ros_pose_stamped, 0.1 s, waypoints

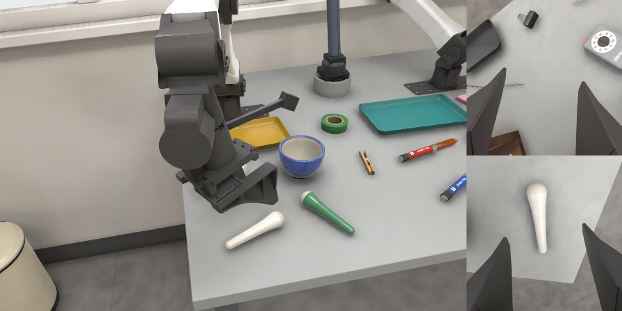R 455 -315 901, 9 22 -97, 88 43 18, 75. L 293 305 927, 76 -2 -65, -47 -71 -53, 75. Camera 870 -401 1289, -79 10 -60, 17 98 -6
right_pose: {position: {x: 0.4547, y: -0.3147, z: 0.9011}, orientation: {x: -0.518, y: -0.847, z: -0.120, w: 0.021}}
right_gripper: {position: 0.0750}
left_pose: {position: {x: 0.2932, y: 0.3048, z: 0.9268}, orientation: {x: -0.838, y: 0.353, z: -0.389, w: 0.150}}
left_gripper: {position: 0.0750}

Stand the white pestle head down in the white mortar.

right_pose: {position: {x: 0.4594, y: -0.3127, z: 0.8966}, orientation: {x: -0.511, y: -0.853, z: -0.108, w: 0.020}}
